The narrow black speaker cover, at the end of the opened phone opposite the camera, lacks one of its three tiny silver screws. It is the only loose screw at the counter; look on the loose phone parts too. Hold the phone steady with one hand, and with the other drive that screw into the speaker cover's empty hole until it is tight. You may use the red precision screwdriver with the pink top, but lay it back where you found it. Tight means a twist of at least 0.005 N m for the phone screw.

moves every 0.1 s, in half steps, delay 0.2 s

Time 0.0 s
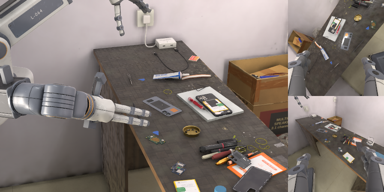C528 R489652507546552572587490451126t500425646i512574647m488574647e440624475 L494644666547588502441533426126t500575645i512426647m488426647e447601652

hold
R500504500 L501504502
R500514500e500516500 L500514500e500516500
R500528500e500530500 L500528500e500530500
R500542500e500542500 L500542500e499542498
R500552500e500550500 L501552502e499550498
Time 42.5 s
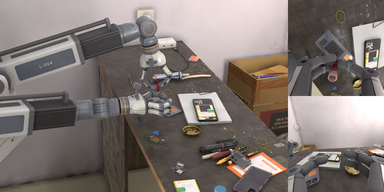C528 R527698612596500527527499404034t500474629i512525631m488526631e447692582 L517704650518598502597482486001t500511629i512493630m488493630e482649641

hold
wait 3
L501500497
hold
hold
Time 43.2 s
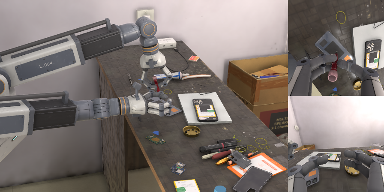C528 R527698612596500527527499404034t500474629i512525631m488526631e447692582 L516705651518598502597482486001t500511629i512493630m488493630e482650642

hold
hold
L501498502
hold
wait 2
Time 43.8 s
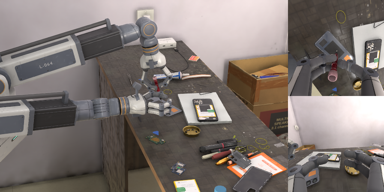C528 R527698612596500527527499404034t500474629i512525631m488526631e447692582 L517705651518598502597482486001t500511629i512493630m488493630e483650642

hold
hold
hold
L499498498
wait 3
L500500500
L502502499
L502504499
L501504497
hold
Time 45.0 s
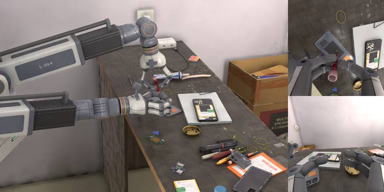C528 R527698612596500527527499404034t500474629i512525631m488526631e447692582 L517705651518598502597482486001t500511629i512493630m488493630e483650642

L501502497
L502504499
L502504499
L500498500
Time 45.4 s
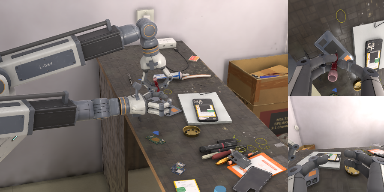C528 R527698612596500527527499404034t500474629i512525631m488526631e447692582 L517706650518598502597482486001t500511629i512493630m488493630e483651641

hold
hold
hold
hold
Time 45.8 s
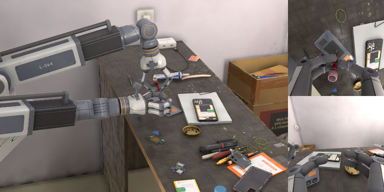C528 R527698612596500527527499404034t500474629i512525631m488526631e447692582 L517706650518598502597482486000t500511629i512494630m488493630e483651641

hold
L500494500
L500488500
L500484500
L500484500
hold
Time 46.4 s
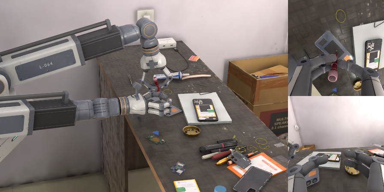C528 R527698612596500527527499404034t500474629i512525631m488526631e447692582 L517705650518598502597482486000t500511629i512494630m488493630e483649641

hold
L500498500
hold
L502496499
L507484495
L511470491
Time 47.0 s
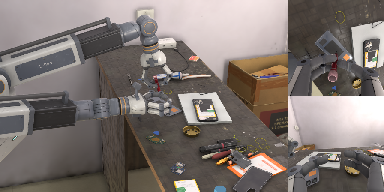C528 R527698612596500527527499404034t500474629i512525631m488526631e447692582 L517703650518598502597482486000t500511629i512494630m488493630e483648641

L520458487500498500500
L531454480
L547458467
L562468456
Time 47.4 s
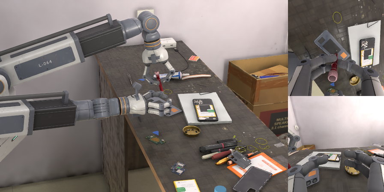C528 R527698612596500527527499404034t500474629i512525631m488526631e447692582 L520697648518598502597482487000t500511629i512494630m488493630e487642639

L573476447
L580480444
L582482443
L580484444
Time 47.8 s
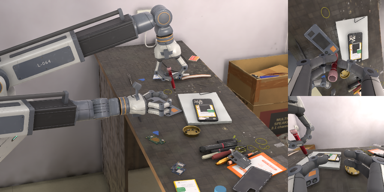C528 R527698612596500527527499404034t500474629i512525631m488526631e447692582 L533691639518598502598483487000t500511629i512494630m488493630e501637631

L578484444
L576484448
L561486459
L540490472
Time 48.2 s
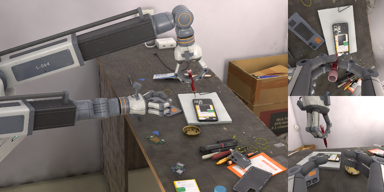C528 R527698612596500527527499404034t500474629i512525631m488526631e447692582 L550687627518598502598483487000t500511629i512494630m488493630e517633622

L518494486
hold
hold
hold
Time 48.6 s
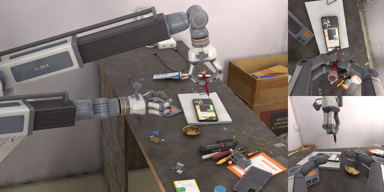C528 R527698612596500527527499404034t500474629i512525631m488526631e447692582 L557686622518598502598482487000t500511629i512494630m488493630e523632619

R508498503498502501500t500497500i500503500m500503500
R518496507495504504500t500491503i500511506m500511506
R536498513493508509500t500489507i500512507m500512507
R550504520488512514500i500509506m500509506
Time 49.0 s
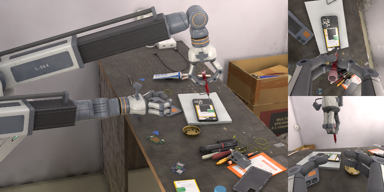C528 R528698612597501526526499403037t500472630i512527631m488527631e448692584 L557686622518598502597482487000t500511629i512494630m488493630e522632619

R560518533483512521500i500504503m500504503
R560534544481508526500
R553548551481502526500
R539554551484498524500
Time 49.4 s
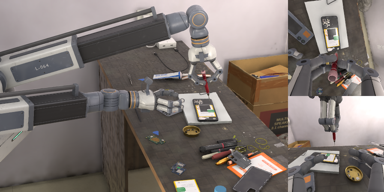C528 R539701617597514518519492402058t500462636i512538638m488538638e460688594 L557686622518598502597482487000t500511629i512494630m488493630e522632619

R524544540489496520500t500499500
R512526528493496514500t500499501
R506512513t500499501
hold
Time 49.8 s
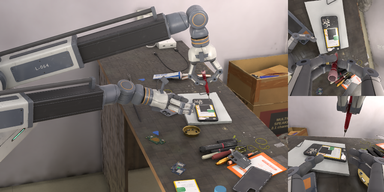C528 R546711626594531517522486403059t500462637i512538639m488538639e468688603 L557686622518598502597482487000t500511629i512494630m488493630e522632619

hold
hold
R513502501499498498500
R527504502500496496500
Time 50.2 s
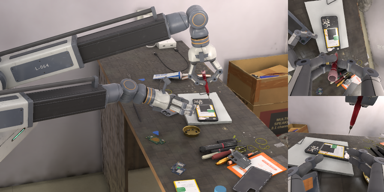C528 R546712627593532517523485404060t500461638i512538639m488538639e469688603 L557686622518598502597482487000t500511629i512494630m488493630e522632619

R539508500501496493500
R542510501501494493500
R533514501501496493500
R520512500
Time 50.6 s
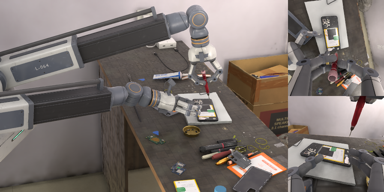C528 R554714628594529520525484404060t500461638i512538639m488538639e475692603 L557686622518598502597482487000t500511629i512494630m488493630e522632619

R507508501
hold
hold
hold
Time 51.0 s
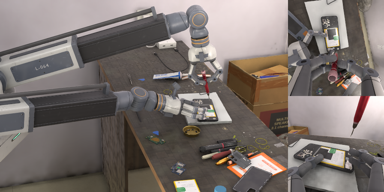C528 R556716628594527521525484405060t500461638i512538639m488538639e478694602 L557686622518598502597482487000t500511629i512494630m488493630e522632619

R500500500
R500502500
R500506500
R500506500500498500500
R500506500
R499506498
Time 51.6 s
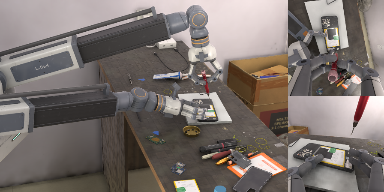C528 R556717628594527521525484405060t500461638i512538639m488538639e478695602 L557686622518598502597482487000t500511629i512494630m488493630e522632619

R500498500
Rt500499500
hold
hold
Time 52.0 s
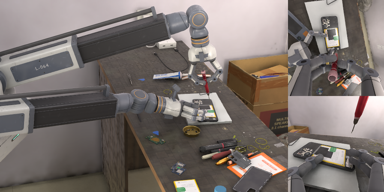C528 R556717628594527521526485405059t500461638i512538639m488538639e478696602 L557686622518598502597482487000t500511629i512494630m488493630e522632619

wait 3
R498500501
R498502501
hold
R500502500
hold
